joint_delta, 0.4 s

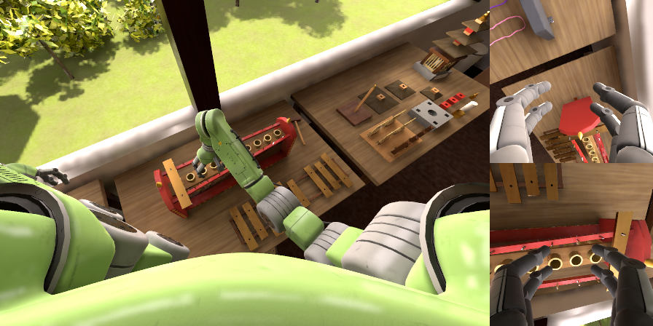R joints -40 3 46 64 136 144 48, 402 143 275, -10 18 -98, -49 85 21, 63, tips 18 -40 146, 18 40 147, -18 40 146, -18 -40 146. L joints 66 -7 88 37 107 163 -131, 260 600 386, 0 0 -100, 99 15 0, 64, tips 18 40 147, 18 -39 146, -18 -39 146, -18 40 146. Torso joints 819. Base. Head 0 63. Camera 96 3 926, 45 0 -89, 0 -100 0

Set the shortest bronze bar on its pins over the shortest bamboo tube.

R598365550561462509378501t500500500i500500500m500500500r500500500 L500501500500500500500501t500500500i500500500m500500500r500500500 B500500500
